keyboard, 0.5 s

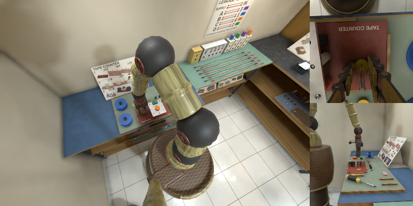R -98 879 408, 0 100 0, -93 0 -38, 27. Camera 1728, 0 87 49, 100 0 0

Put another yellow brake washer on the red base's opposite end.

> z11
